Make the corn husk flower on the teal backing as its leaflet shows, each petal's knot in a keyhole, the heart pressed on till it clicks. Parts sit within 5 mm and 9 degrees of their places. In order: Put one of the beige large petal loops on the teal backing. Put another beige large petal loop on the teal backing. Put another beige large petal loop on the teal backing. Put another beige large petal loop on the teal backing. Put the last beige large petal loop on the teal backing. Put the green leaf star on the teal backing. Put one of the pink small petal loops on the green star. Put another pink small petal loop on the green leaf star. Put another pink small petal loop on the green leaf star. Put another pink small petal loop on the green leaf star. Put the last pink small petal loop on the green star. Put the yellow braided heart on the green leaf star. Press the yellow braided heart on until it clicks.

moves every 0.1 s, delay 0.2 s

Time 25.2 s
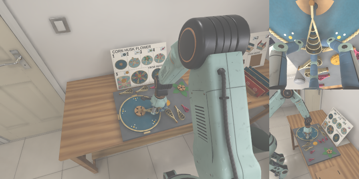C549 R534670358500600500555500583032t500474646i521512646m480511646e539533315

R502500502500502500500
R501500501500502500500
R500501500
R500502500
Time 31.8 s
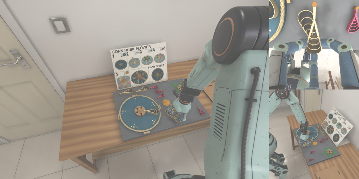C549 R561667347500600500597500477033t500475647i520512647m479512646e554527309

R445500486i489493495m509494496
R444500485500501501500t500509497
R446500486
R451500487500501501500
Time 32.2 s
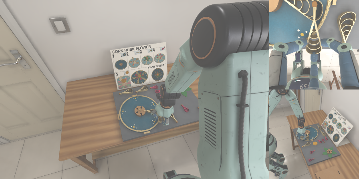C549 R537667341501600500597499476032t500475646i520512647m479512646e541525306

R459502489i489492495
R475505494
R489507498
R496504499t500508497i491493496m507496497
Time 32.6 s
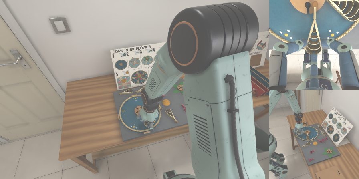C549 R517667335501600500597499475032t500475647i520512647m479511646e531525304

Rt500506498i493494497m506497498
R500500500
hold
hold
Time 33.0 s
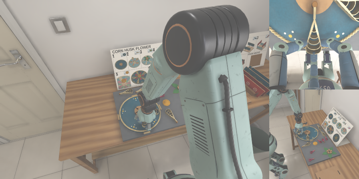C549 R515669335500600500597500474033t500475647i520512647m479512646e529526304

R500503500
R499505500
R499504500
R500503500
